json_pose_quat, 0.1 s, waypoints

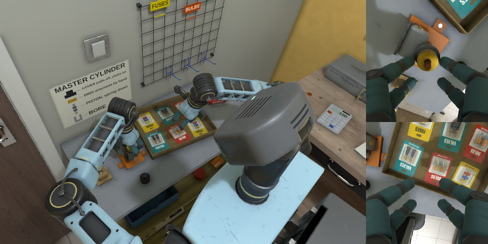R 422 -212 159, 29 2 -96, 7 -100 0, 34, tips 18 -25 131, 19 25 131, -19 25 131, -19 -25 131. L 495 -2 91, 0 0 -100, -92 -39 0, 34, tips 18 25 131, 19 -25 131, -19 -25 131, -19 25 131. Base. Camera 6 301 933, 41 -50 -76, -71 -70 8
{"right": {"position": [0.422, -0.212, 0.159], "rotation": [0.005, -0.988, -0.034, -0.148], "gripper": 0.034, "thumb": [0.018, -0.025, 0.131], "index": [0.019, 0.025, 0.131], "middle": [-0.019, 0.025, 0.131], "ring": [-0.019, -0.025, 0.131]}, "left": {"position": [0.495, -0.002, 0.091], "rotation": [0.001, 0.834, -0.552, 0.000], "gripper": 0.034, "thumb": [0.018, 0.025, 0.131], "index": [0.019, -0.025, 0.131], "middle": [-0.019, -0.025, 0.131], "ring": [-0.019, 0.025, 0.131]}, "base": [0.000, 0.000, 0.000]}

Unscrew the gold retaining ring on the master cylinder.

{"right": {"rotation": [0.007, -0.988, -0.037, -0.149], "gripper": 0.033, "thumb": [0.018, -0.026, 0.131]}, "left": {"position": [0.514, -0.006, 0.091], "rotation": [0.001, 0.430, -0.903, 0.001], "index": [0.019, -0.025, 0.130], "ring": [-0.019, 0.024, 0.131]}}
